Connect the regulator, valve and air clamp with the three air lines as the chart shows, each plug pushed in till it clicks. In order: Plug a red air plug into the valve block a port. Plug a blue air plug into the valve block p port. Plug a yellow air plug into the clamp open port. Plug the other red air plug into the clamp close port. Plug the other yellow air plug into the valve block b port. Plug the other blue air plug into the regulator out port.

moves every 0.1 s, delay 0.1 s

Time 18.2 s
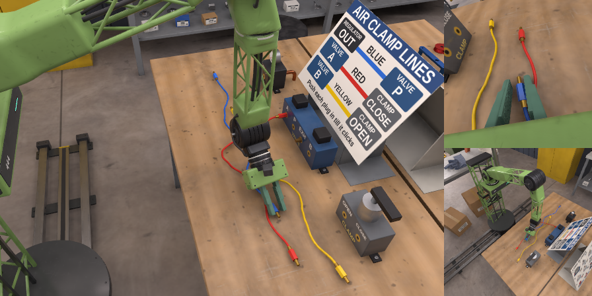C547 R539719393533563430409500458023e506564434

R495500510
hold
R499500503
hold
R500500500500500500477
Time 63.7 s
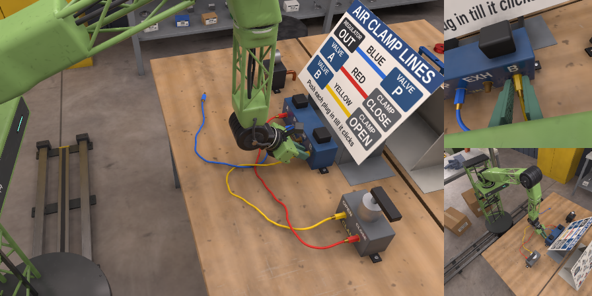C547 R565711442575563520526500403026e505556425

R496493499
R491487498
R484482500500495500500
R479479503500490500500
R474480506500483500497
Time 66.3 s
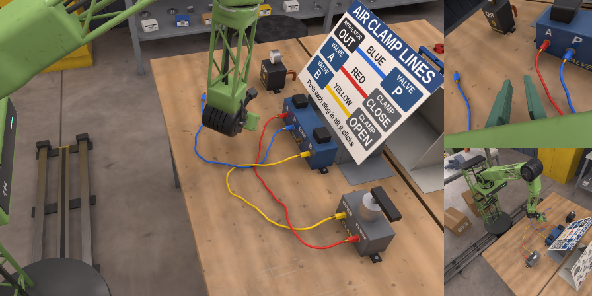C547 R518703483531564570592500460023e495547440

B498480570
R501500500501500500500 B497482565
B496485555
B496488543
B498492530
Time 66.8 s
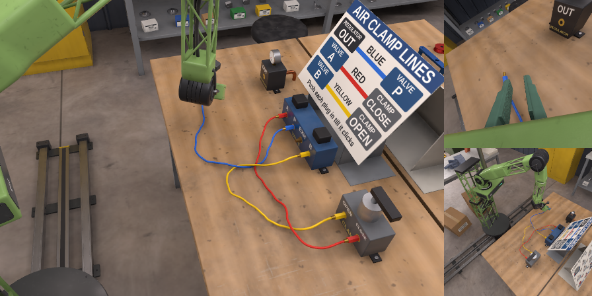C547 R488703512513564576598500483023e477547464

B499496515
hold
hold
hold
hold
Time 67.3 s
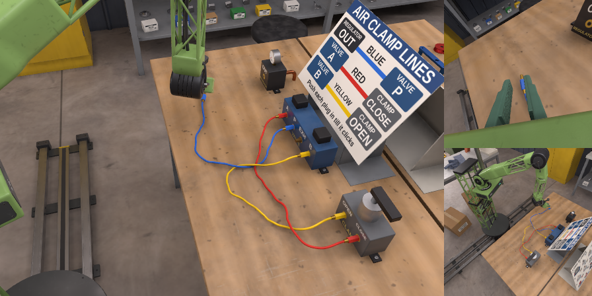C547 R483703516510564576599500486023e475547466

hold
R501506502
R502513504
R502520506
R502524507
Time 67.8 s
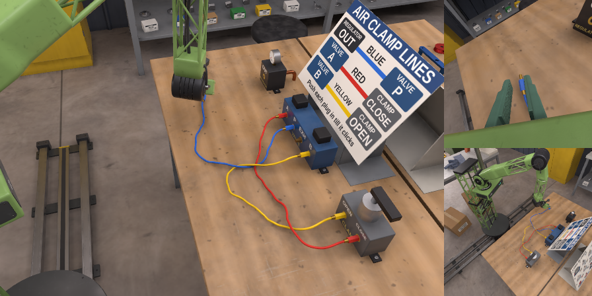C547 R483708518510564577599500487023e476552468

R502524506
R501521504
R501516501
R501513500
R500507500
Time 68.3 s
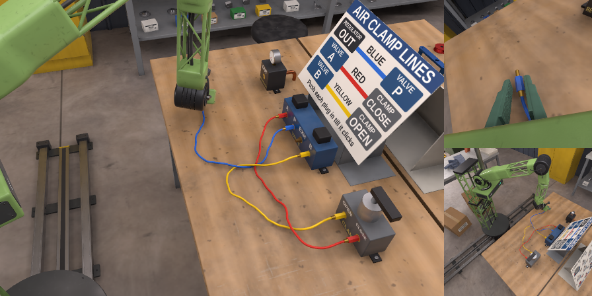C547 R484719520510564577599501487023e479563472

hold
hold
R501500500499501500477
hold
hold
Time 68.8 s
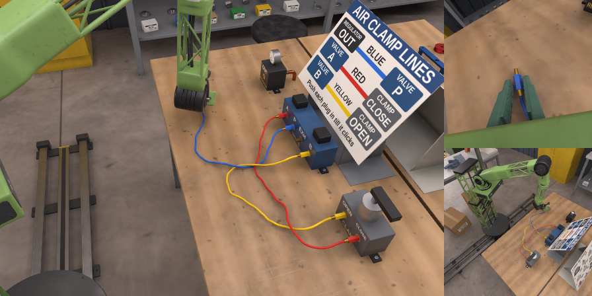C547 R484719520511564576599500486015e478563472

hold
hold
hold
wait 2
R500493500
R502485501500502500500
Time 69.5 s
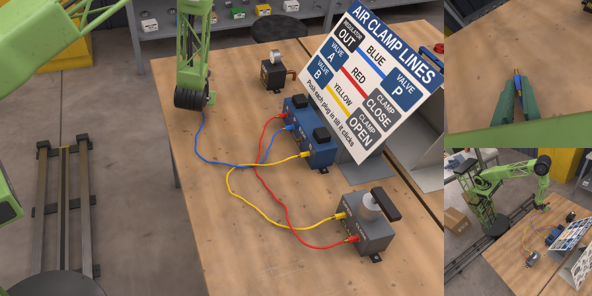C547 R484719520511564576599500486014e478562472

R505478502500508500500
R510475503500514500500
R517473506500519499500
R523475509500523499500
R528481512500525500500
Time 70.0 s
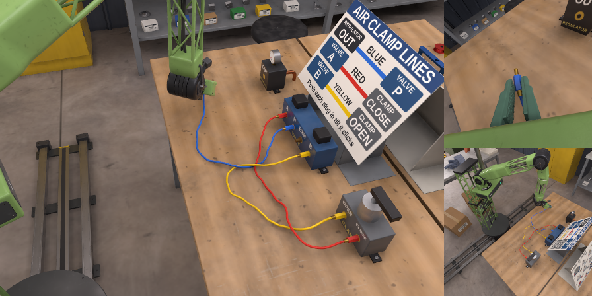C547 R490706522528564572593500464014e468549475

R530488513500526500500
R532493512499526499500
R531497512499526499500
R531499512500526499500
R531499511500525499500
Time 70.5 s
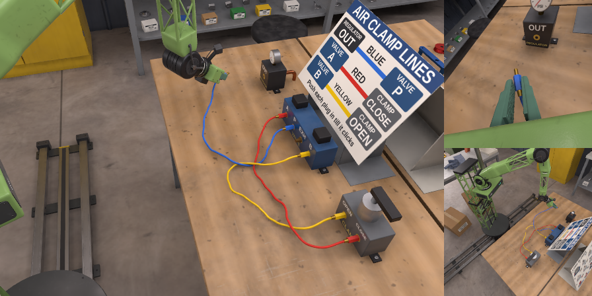C547 R506701528557564551566500425014e458547484

R530499511499524500500
R529500510499522500500
R524500509500517500500
R519500506500513500500
R515500504500509500500
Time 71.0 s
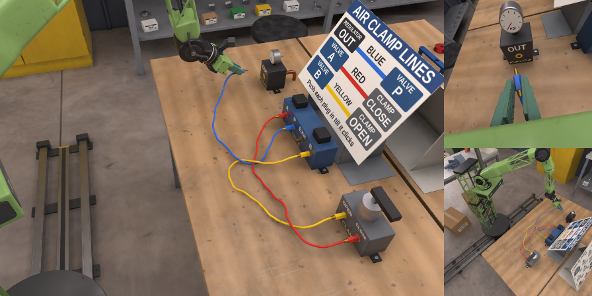C547 R521701534572564526534500406014e453551490

R511501503500506500500
R506500501
R502499501
hold
R500500500500501500500
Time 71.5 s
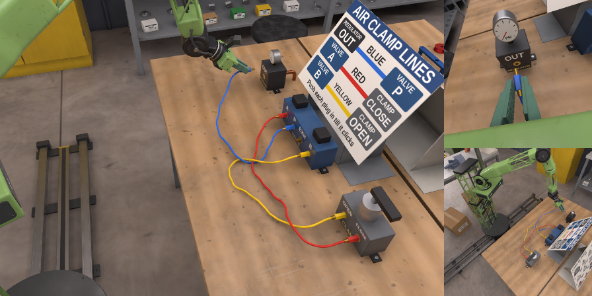C547 R525701535574564521527500404014e453552490

hold
R500500500
hold
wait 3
R502504501
R504510501
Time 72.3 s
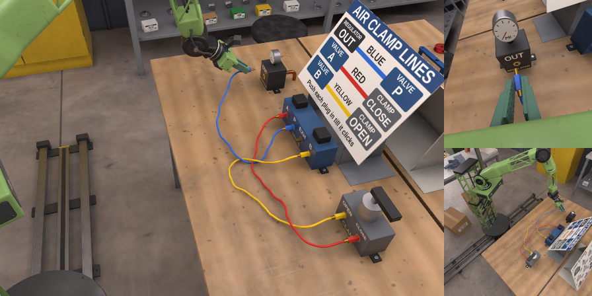C547 R525702535574564520526500404014e454553490

R507516502
R510519503
R511517503
R512513503
R510507503
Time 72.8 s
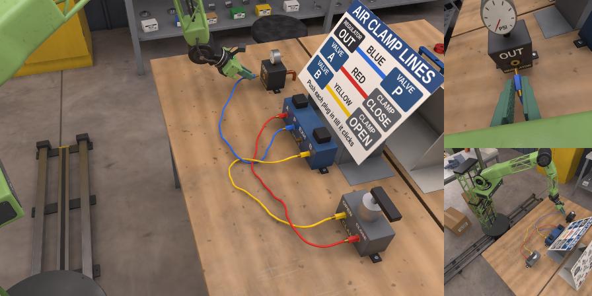C547 R531710536574564520526500403014e458561492

R508504503
hold
R501500500
R500500500
hold
hold
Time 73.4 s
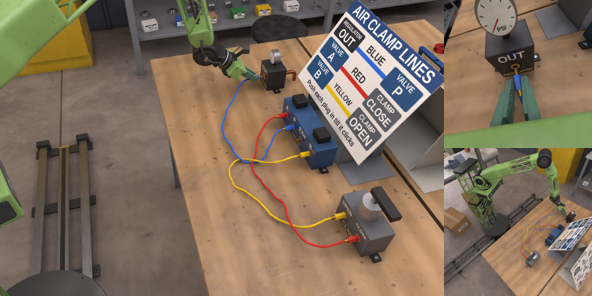C547 R533711537574564520526500404014e459563491

R501500500
R502500501
R504500502
R505500502
R505500501
R505500501
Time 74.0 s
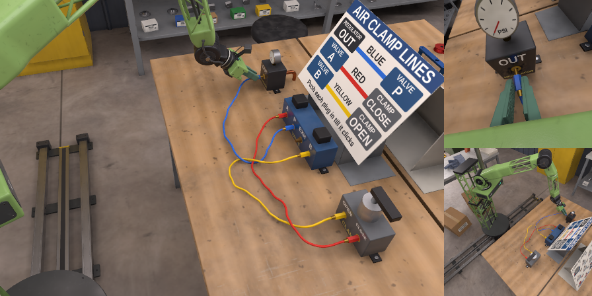C547 R535711537574564520526500403014e460564491

R506500502
R507500502500500500500
R507500502
R507500502
R507500503
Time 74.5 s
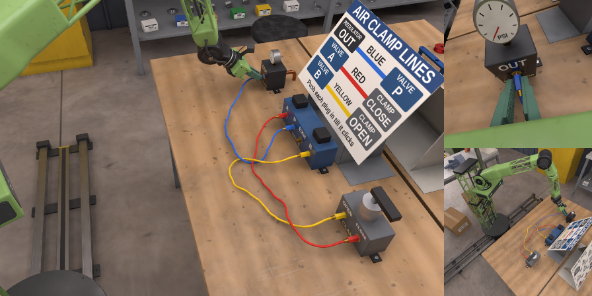C547 R537711538574565520526500403014e461564490

R508500503
R508500503
R508500503
R507500502
R508500503
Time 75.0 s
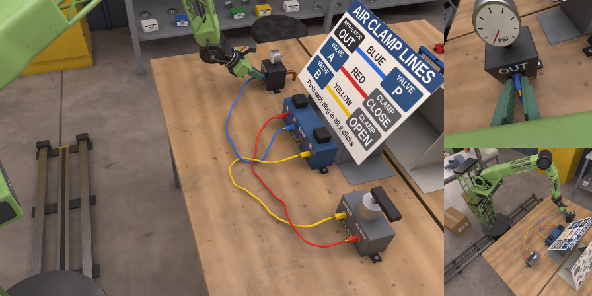C547 R538711538573565520526500403014e461564490

R500501500500500500500
R500500500500500499500
R501500500
hold
hold
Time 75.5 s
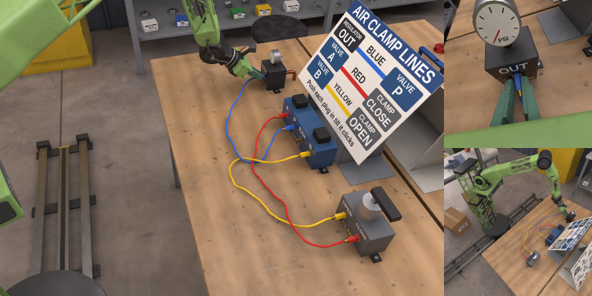C547 R538711538574565520526499403014e461564490

hold
R500500500501500499500
R499500500
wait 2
R500500499500500500512
R500500500
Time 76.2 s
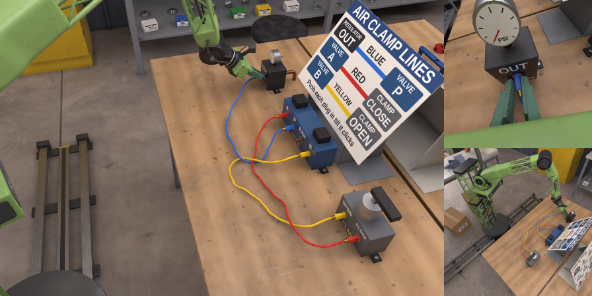C547 R538711538574564520526500404014e461565490

hold
R500499500
R497493499
R493484498500500500540
R487472497500500500540
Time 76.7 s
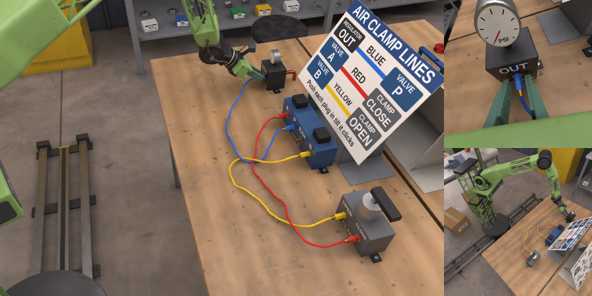C547 R537709538574564520526500404029e460561490

R482463495500500499540
R476454493500501498540
R472449493500501498540
R470450493500500498529
R472458492500500498500
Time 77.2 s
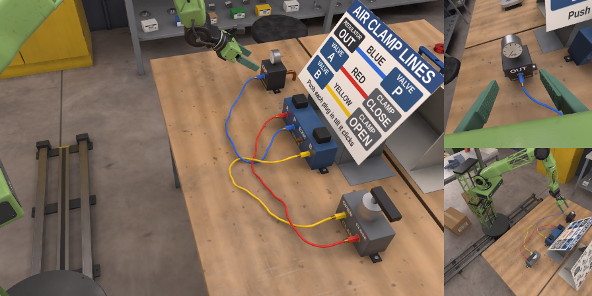C547 R524683535576561521526500404103e448538486

R478473494
R485487496
R493496498500500500500
hold
hold
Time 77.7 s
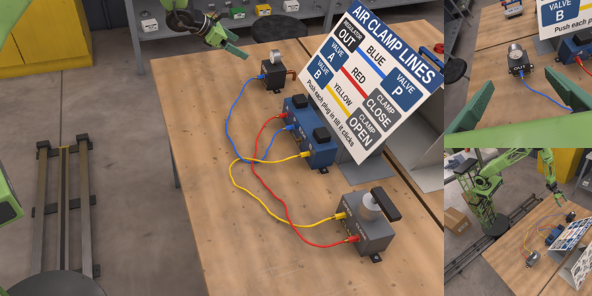C547 R516676532577561521526500404104e442530484

hold
hold
hold
hold
hold
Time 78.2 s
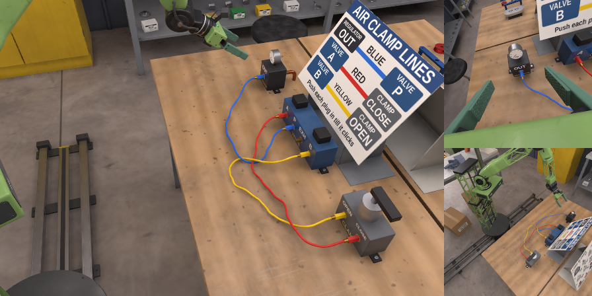C547 R516676532577561521526500404104e442530485

hold
hold
hold
hold
hold
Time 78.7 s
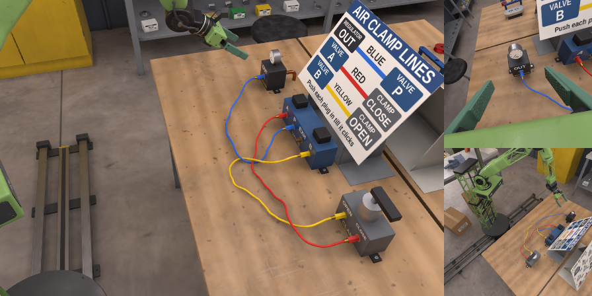C547 R516676532577561521526500403104e442530485

done
